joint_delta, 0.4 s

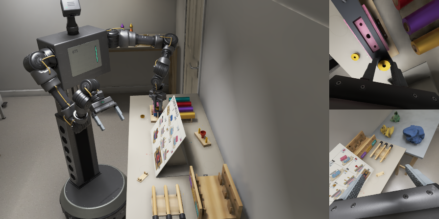R joints 26 -10 2 131 -34 -112 -150, 556 -200 1197, 73 -6 -68, -8 -100 0, 106. L joints 82 52 -115 120 -65 -19 66, 385 337 963, 0 0 -100, 100 2 0, 36. Torso joints 912. Base. Camera 1453 -922 1968, -53 66 -53, 78 63 0

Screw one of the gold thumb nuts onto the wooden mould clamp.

R500500500500500499499500 L487508520502492496983500 B500500500
